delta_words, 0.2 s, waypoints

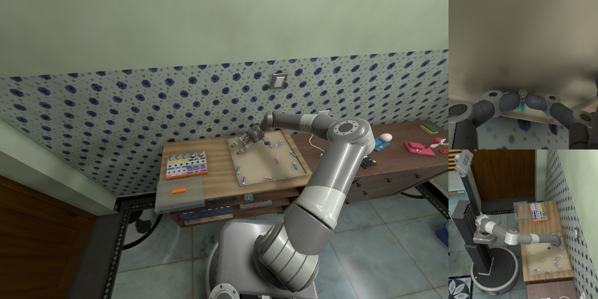R 157 786 698, -37 90 22, -71 -12 -69, 7, tips 0 -17 158, 30 113 166, 0 13 160, -30 117 163. Base. Camera 1651, 0 78 63, 100 0 0

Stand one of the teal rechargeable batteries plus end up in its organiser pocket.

R left 12 up 18 near 8 tipnear 2 cw 3 tipright 1 close 7t500503499i500495503m500496498r500495503 B500500500
